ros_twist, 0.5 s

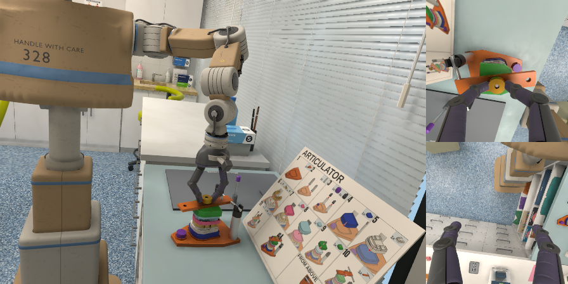R 285 -197 424, 0 0 -100, 0 100 0, 126, tips 0 -74 146, 0 74 147. L 430 383 123, 0 0 -100, 14 -99 0, 23, tips 0 20 145, 0 -20 146. Base. Camera 1106 102 509, -88 36 -30, 33 93 15

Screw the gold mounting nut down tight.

right_twist: {linear: {x: 0.000, y: 0.001, z: 0.000}, angular: {x: 0.00, y: 0.00, z: 0.00}}
right_gripper: {position: 0.126}
right_thumb: {thumb_x: 0.000, thumb_y: 0.000, thumb_z: 0.000}
right_index: {index_x: 0.000, index_y: 0.000, index_z: 0.000}
left_twist: {linear: {x: 0.001, y: 0.000, z: 0.032}, angular: {x: 0.00, y: 0.00, z: 0.22}}
left_gripper: {position: 0.073}
left_thumb: {thumb_x: 0.000, thumb_y: 0.091, thumb_z: 0.012}
left_index: {index_x: 0.000, index_y: -0.109, index_z: 0.019}
cmd_vel: {linear: {x: 0.000, y: 0.000}, angular: {z: 0.000}}
